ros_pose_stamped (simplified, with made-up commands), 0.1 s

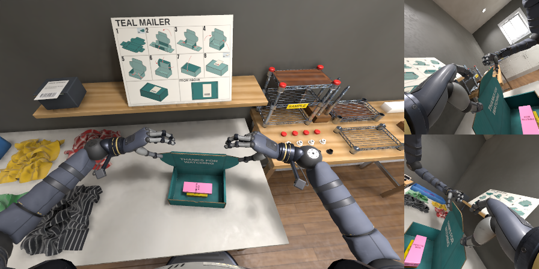R 439 -116 261, 20 75 -63, 20 60 78, 74, tips 15 2 125, 24 91 126, 6 91 125, -10 40 66, -21 39 60. L 458 132 254, 11 -79 -61, -19 58 -79, 74, tips 15 -2 124, 24 -91 125, 6 -91 125, -10 -40 66, -21 -39 59. Base. Head 0 50. Camera 127 -1 736, 64 0 -77, 0 -100 0
right_pose: {position: {x: 0.4389, y: -0.1161, z: 0.2607}, orientation: {x: 0.135, y: 0.893, z: 0.428, w: 0.046}}
right_gripper: {position: 0.0742}
right_thumb: {thumb_x: 0.0148, thumb_y: 0.0021, thumb_z: 0.1247}
right_index: {index_x: 0.0239, index_y: 0.0913, index_z: 0.1256}
right_middle: {middle_x: 0.0063, middle_y: 0.0912, middle_z: 0.1255}
right_ring: {ring_x: -0.0097, ring_y: 0.0404, ring_z: 0.0661}
right_little: {little_x: -0.0207, little_y: 0.0391, little_z: 0.0597}
left_pose: {position: {x: 0.4583, y: 0.1323, z: 0.2545}, orientation: {x: -0.109, y: 0.890, z: -0.444, w: 0.008}}
left_gripper: {position: 0.0741}
left_thumb: {thumb_x: 0.0150, thumb_y: -0.0022, thumb_z: 0.1241}
left_index: {index_x: 0.0240, index_y: -0.0912, index_z: 0.1251}
left_middle: {middle_x: 0.0063, middle_y: -0.0914, middle_z: 0.1255}
left_ring: {ring_x: -0.0099, ring_y: -0.0402, ring_z: 0.0664}
left_little: {little_x: -0.0209, little_y: -0.0389, little_z: 0.0594}
base: {forward: 0.0000, left: 0.0000, turn_left: 0.000}
head: {pan: 0.000, tilt: 0.880}

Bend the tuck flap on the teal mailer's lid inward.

right_pose: {position: {x: 0.4462, y: -0.0928, z: 0.2459}, orientation: {x: 0.156, y: 0.884, z: 0.439, w: 0.039}}
right_gripper: {position: 0.0714}
right_thumb: {thumb_x: 0.0148, thumb_y: 0.0061, thumb_z: 0.1247}
right_index: {index_x: 0.0239, index_y: 0.0903, index_z: 0.1256}
right_middle: {middle_x: 0.0063, middle_y: 0.0892, middle_z: 0.1255}
right_ring: {ring_x: -0.0098, ring_y: 0.0408, ring_z: 0.0659}
right_little: {little_x: -0.0207, little_y: 0.0391, little_z: 0.0587}
left_pose: {position: {x: 0.4595, y: 0.1223, z: 0.2464}, orientation: {x: -0.101, y: 0.890, z: -0.445, w: 0.014}}
left_gripper: {position: 0.0721}
left_thumb: {thumb_x: 0.0151, thumb_y: -0.0027, thumb_z: 0.1241}
left_index: {index_x: 0.0239, index_y: -0.0905, index_z: 0.1250}
left_middle: {middle_x: 0.0063, middle_y: -0.0904, middle_z: 0.1255}
left_ring: {ring_x: -0.0100, ring_y: -0.0402, ring_z: 0.0665}
left_little: {little_x: -0.0206, little_y: -0.0389, little_z: 0.0592}
head: {pan: -0.002, tilt: 0.878}
